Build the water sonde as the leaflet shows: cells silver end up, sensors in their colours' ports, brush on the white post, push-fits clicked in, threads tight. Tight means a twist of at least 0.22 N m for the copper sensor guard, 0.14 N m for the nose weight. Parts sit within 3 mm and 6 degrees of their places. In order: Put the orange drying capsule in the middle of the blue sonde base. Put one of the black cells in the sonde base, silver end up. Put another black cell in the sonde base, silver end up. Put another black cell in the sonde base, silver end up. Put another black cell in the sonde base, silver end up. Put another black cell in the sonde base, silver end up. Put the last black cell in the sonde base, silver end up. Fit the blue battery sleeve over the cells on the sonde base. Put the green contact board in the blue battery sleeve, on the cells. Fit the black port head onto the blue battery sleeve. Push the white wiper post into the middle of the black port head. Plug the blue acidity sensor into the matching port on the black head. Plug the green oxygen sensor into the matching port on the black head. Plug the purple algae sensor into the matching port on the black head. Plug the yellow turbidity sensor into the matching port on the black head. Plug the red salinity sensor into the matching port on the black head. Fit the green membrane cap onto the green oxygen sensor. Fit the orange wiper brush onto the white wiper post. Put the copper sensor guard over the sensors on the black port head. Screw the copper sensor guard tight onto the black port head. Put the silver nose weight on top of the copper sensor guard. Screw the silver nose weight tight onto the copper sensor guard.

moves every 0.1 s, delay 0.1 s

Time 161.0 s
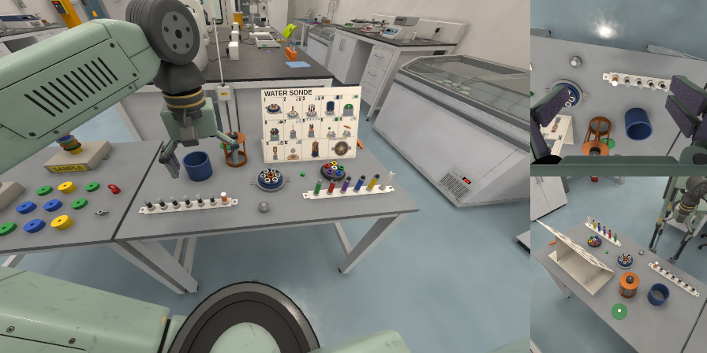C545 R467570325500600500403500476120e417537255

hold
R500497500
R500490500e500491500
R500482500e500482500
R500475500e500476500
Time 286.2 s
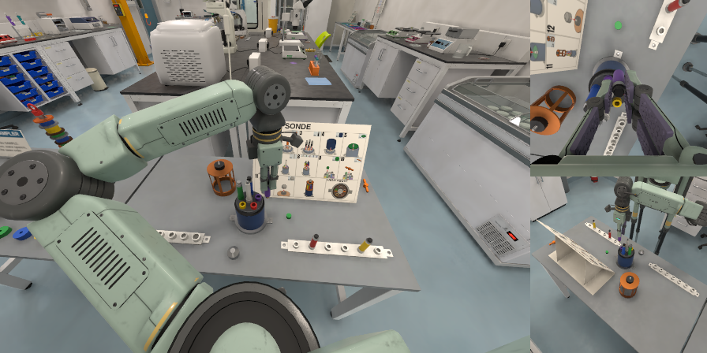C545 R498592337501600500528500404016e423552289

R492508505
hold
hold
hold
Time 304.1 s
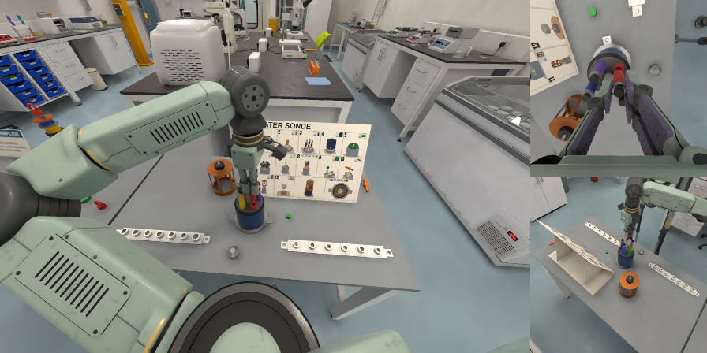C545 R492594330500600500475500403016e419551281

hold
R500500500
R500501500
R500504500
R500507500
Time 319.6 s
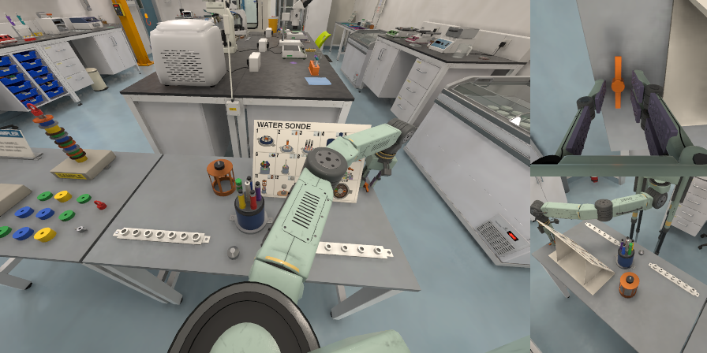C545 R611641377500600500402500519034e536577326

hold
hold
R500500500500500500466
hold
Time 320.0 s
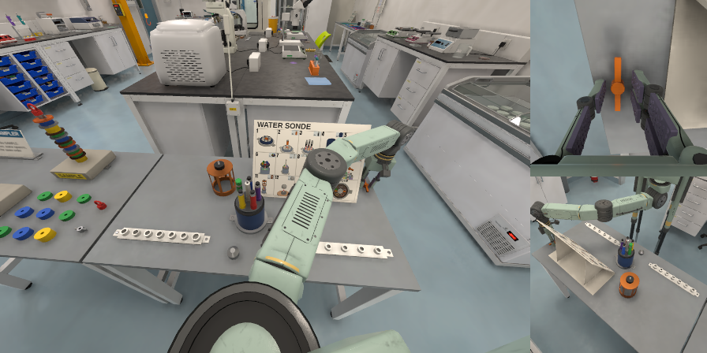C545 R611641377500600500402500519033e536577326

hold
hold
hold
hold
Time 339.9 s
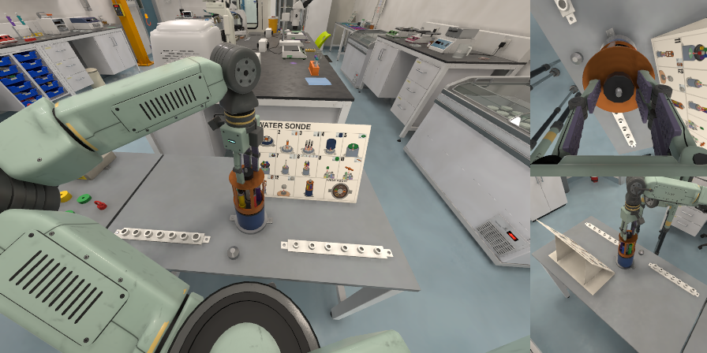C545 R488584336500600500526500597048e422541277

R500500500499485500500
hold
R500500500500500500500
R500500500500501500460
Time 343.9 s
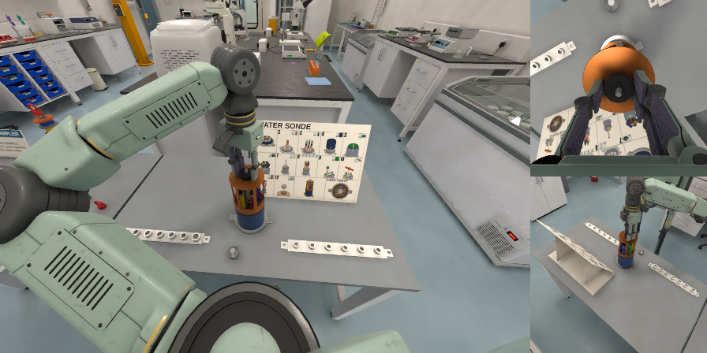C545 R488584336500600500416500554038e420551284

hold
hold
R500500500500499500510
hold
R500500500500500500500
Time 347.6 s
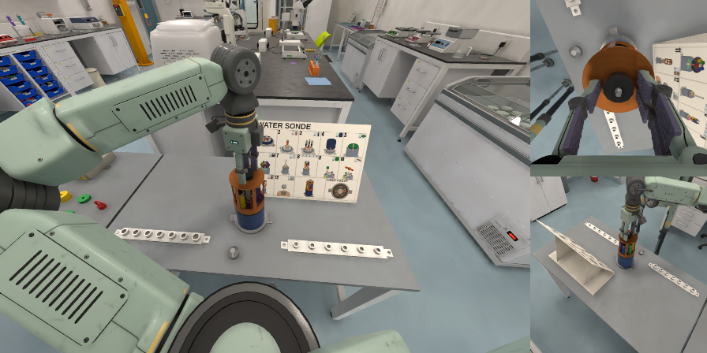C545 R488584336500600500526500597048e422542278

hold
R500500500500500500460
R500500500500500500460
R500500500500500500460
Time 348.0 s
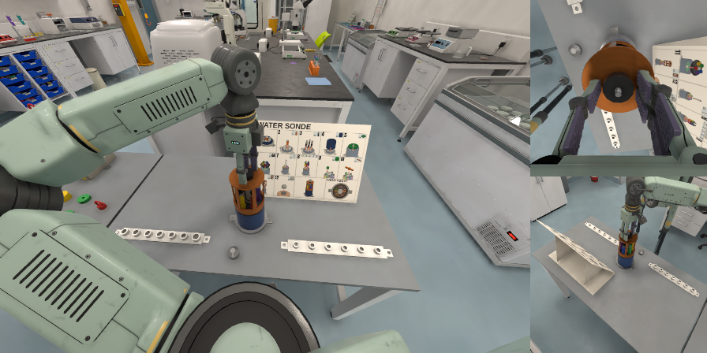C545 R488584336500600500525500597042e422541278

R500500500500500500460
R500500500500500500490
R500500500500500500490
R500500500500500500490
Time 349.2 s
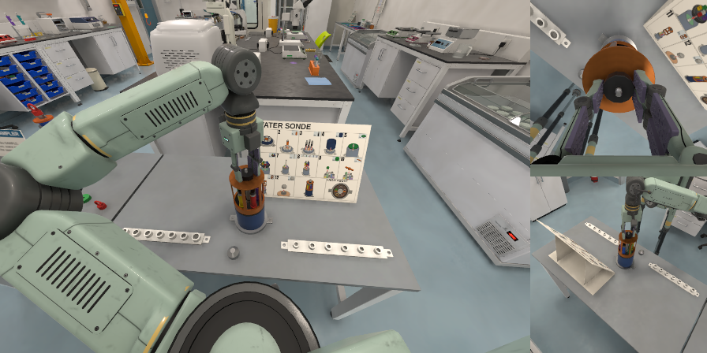C545 R488584336500600500586500550038e420548282

R500500501500555499500e500500500
R500500500500555499500e500502501
R500500500500553499500e500501500
R500500501500555499500e500502501
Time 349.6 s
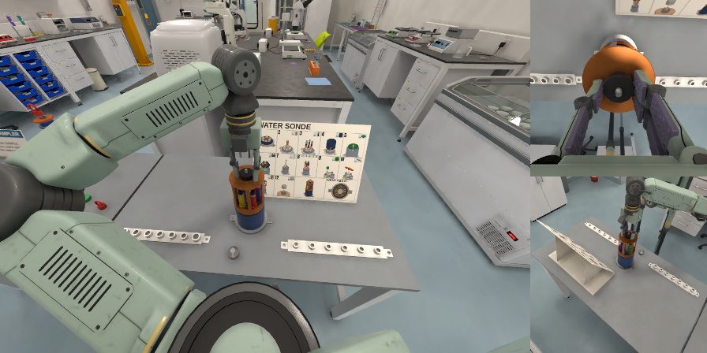C545 R488584336500600499594500466038e420549283

R500500501500555499500e500499499
R501500501500555499500e500497498
R501500500500554499500e499499498
R501500500500555499500e499503501
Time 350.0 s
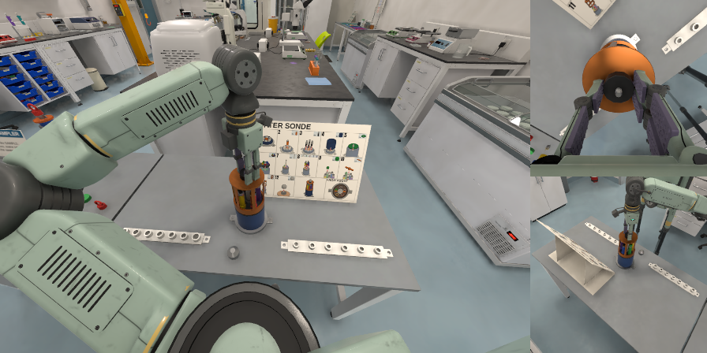C545 R488585336499600500542500409038e421548282

R501500500500554499500e499501499
R501500500500554499500e499504501
R501500500499554499500e500500500
R501500500499555499500e500501501
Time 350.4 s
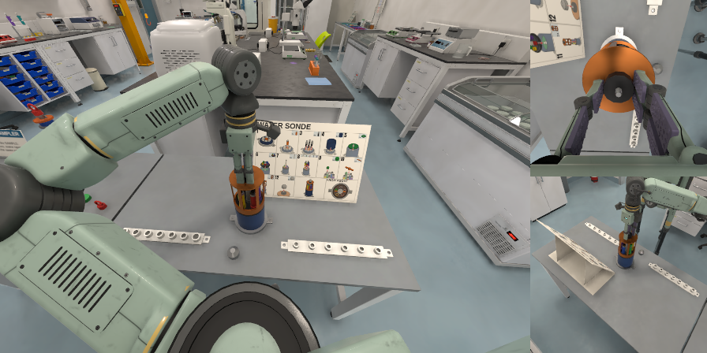C545 R488585336500600500466500406038e420549282

R501500500499555499500e500501501
R501500500499554500500e500500501
R501500500500553500500e501497499
R501500500500555500500e500499500
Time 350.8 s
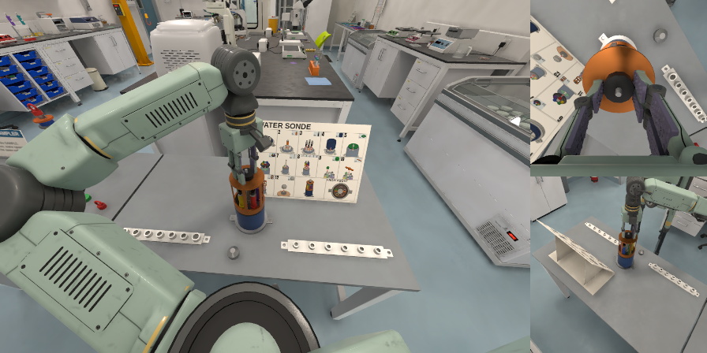C545 R488585336500600500415500448038e420549282

R501500500500554500500e500498499
R500500500500555500500e500501501
R500500500500555500500e500499499
R500500500500548500500
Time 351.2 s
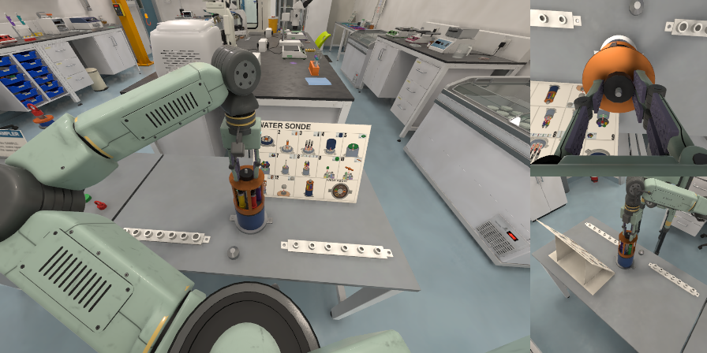C545 R488585336500600500405500532038e420549283

R500500500500535500500e499508505
R500500500500521500500
R500500500500510500500
hold
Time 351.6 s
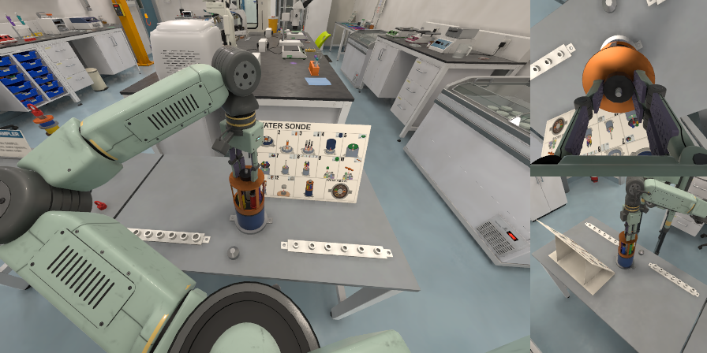C545 R488585336500600500417500555038e420552284

hold
R500500500500500500510
R500500500500500500509
hold
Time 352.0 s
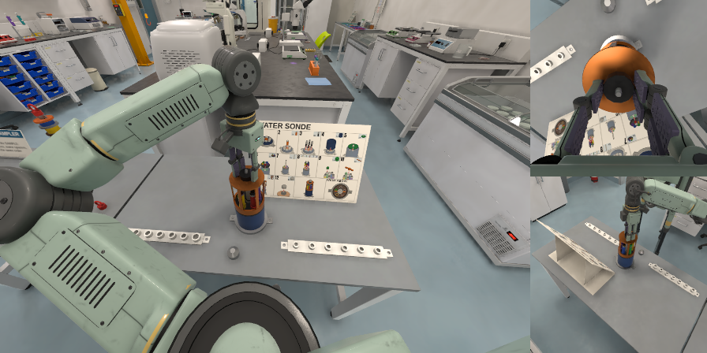C545 R488585336500600500417500556047e420552284

hold
R500500500500498500500
R500500500500488500500
R500500500500476500500
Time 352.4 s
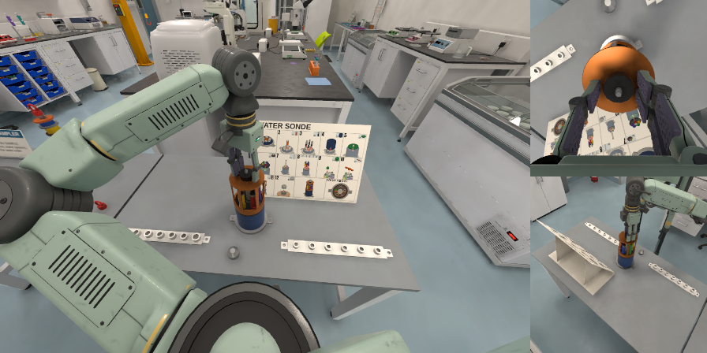C545 R488585336500600500413500550048e420551284

R500500500500462500500e502480487
R500500500500451500500
R500499500500446500500
R500499500500446500500e503485490
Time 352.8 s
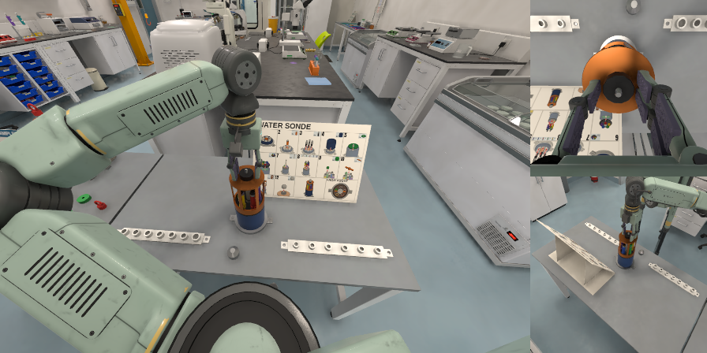C545 R488585336500600499402500479048e422542279

R500500500500445500500e500497497
R500500500500447500500e500499499
R500500500500447500500e499501500
R500500500500445500500e500498498
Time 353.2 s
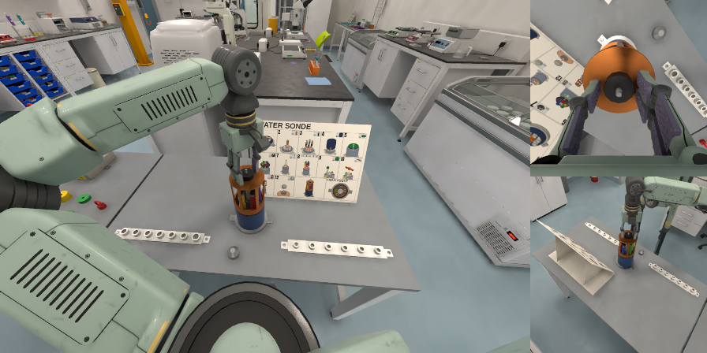C545 R488585336500600499436499423048e422540277

R501500500500445500500e500499499
R500500500500445500500e499503501
R500500500500446500500e500500500
R500500500500445500500e500499499
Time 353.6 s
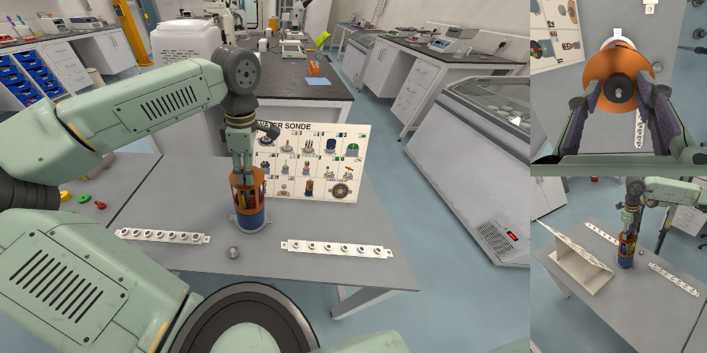C545 R488585336500600499518499402048e422540277

R500500500500446501500e499502501
R500500500500445500500e500501500
R500500500500446500500e501499500
R500500500500446500500e500502502
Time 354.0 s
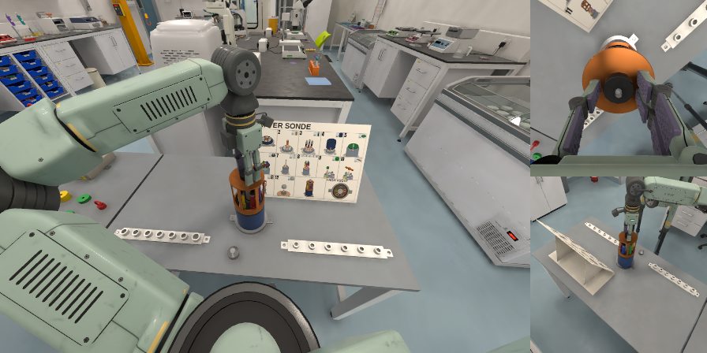C545 R488585336500600500582500443048e422540277

R500500500500446500500e500500500
R500500500500446500500e501499500
R500500500500445500500e501499500
R500500500500445500500e501500501
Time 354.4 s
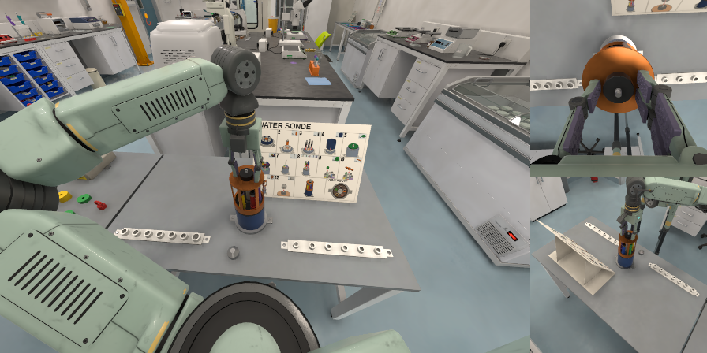C545 R488585336500600500599500516048e422540277

R500500500499446500500e500500501
R500500500499445500500e500500501
R500500500500445500500e500500500
R500500500500447501500e500502501
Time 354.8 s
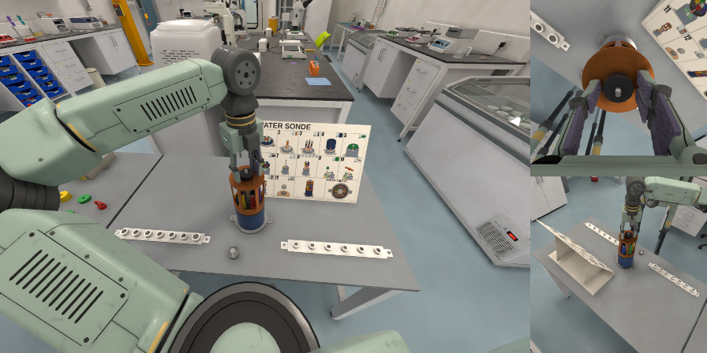C545 R488585336500600500558500581048e422540277

R500500500500459500500
R500500500500472500500e500500500
R500500500500486500500
hold
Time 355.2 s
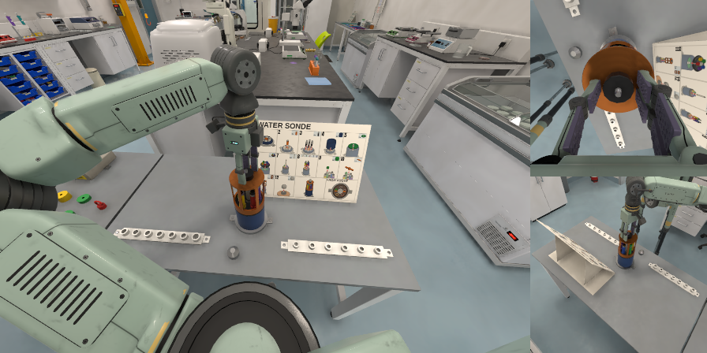C545 R488585336500600500527500596048e422540277

hold
R500500500500500500460
R500500500500500500460
R500500500500500500460
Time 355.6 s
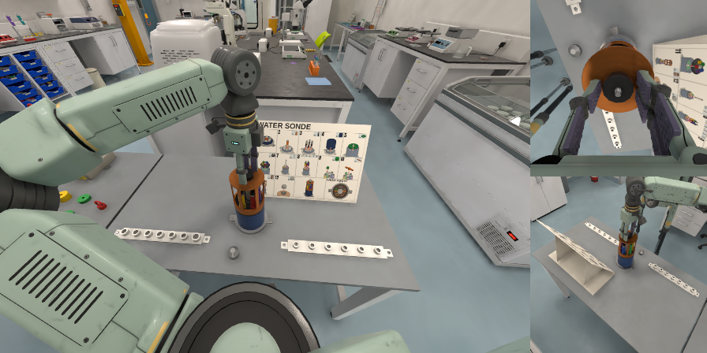C545 R488585336500600500527500596041e422540277

R500500500500500500460
hold
hold
R500500500500502500500
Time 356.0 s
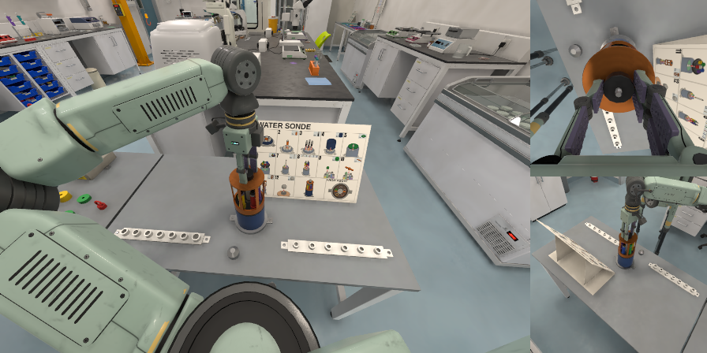C545 R488585336500600500527500596039e422540277

R500500500500512500500
R500500500500524500500
R500500501500538500500e496522514
R500500501500549500500
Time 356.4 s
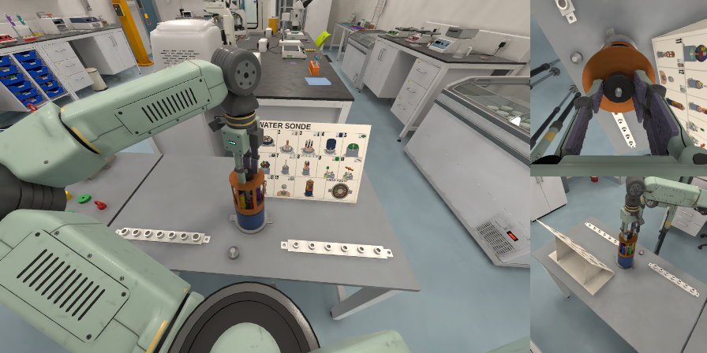C545 R488585336500600499555500583038e421545280

R500500501500554499500e498513508
R500500501500554499500e500500500
R500500501501554499500e500501500
R500500501501554499500e500501500
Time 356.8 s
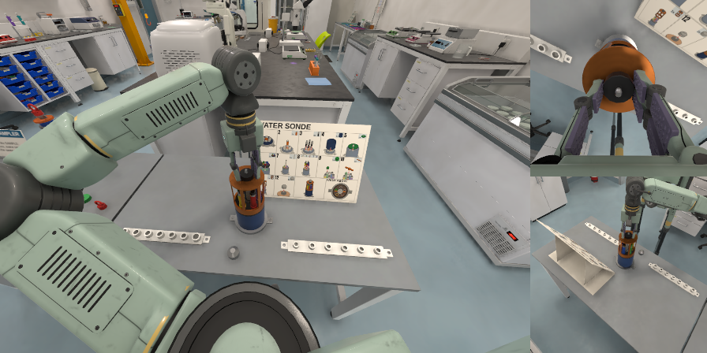C545 R488585336500600499598500521038e420549283

R501500501501555499500e500502501
R501500501501554499500e499502500
R501500501500554499500e499501499
R501500501500554499500e499502500
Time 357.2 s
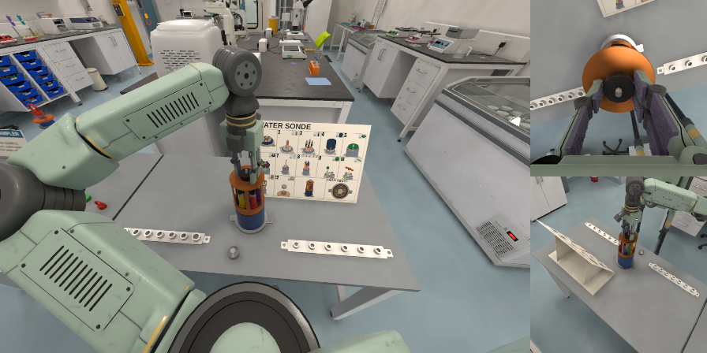C545 R488585336499600499579500439038e421549283

R501500501500554499500e499501499
R501500501500555499500e499503501
R501500501500554499500e499502500
R501500501500555499500e500497497
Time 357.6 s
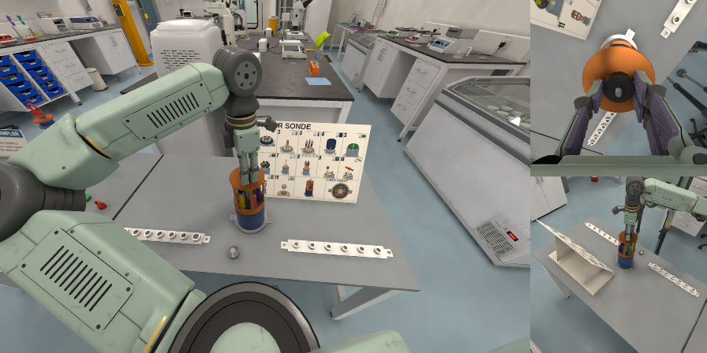C545 R488585336499600500513500401038e420549283

R501500500499555499500e500498498
R501500500499554499500e500500500
R501500500499554499500e500499500
R501500500499555499500e500502502
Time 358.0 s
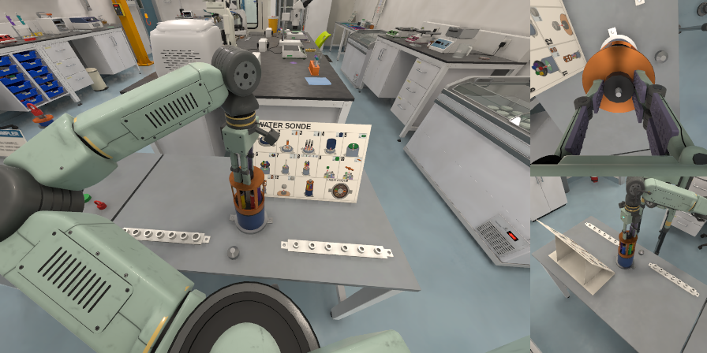C545 R488585336500600500441500420038e420549282

R501500500499555500500e501499501
R501500500499555500500e500501502
R501500500500555500500e500500501
R501500500500553500500e500499500
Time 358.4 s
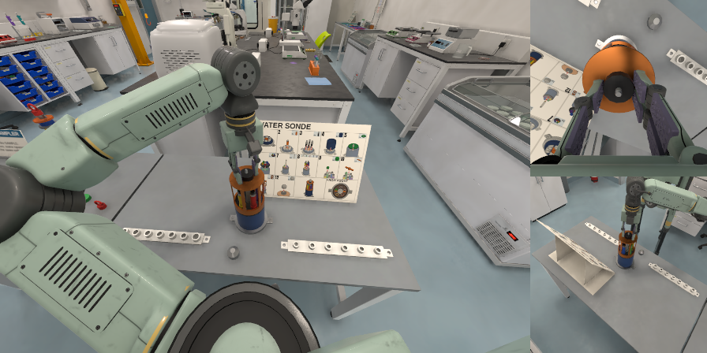C545 R488585336500600500401500485038e420550283

R501500500500549500500e501499500
R501500500500542500500
R501500500500534500500e500506504
R500500500500527500500e500496498
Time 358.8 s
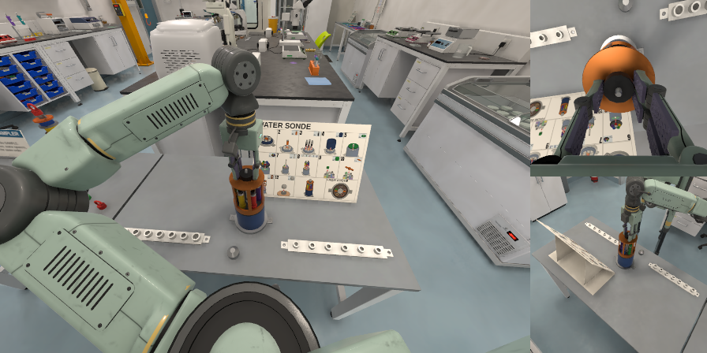C545 R488585336500600500408500540038e420551284

R500500500500520500500
R500500500500515500500e500499500
R500500500500509500500
hold
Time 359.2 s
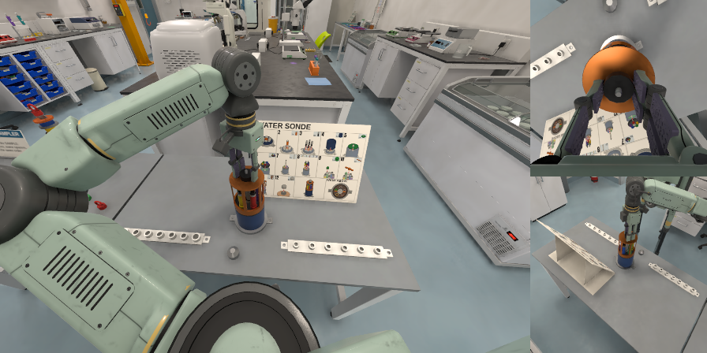C545 R488585336500600500416500554038e420550283

hold
R500500500500501500510
R500500500500501500509
hold
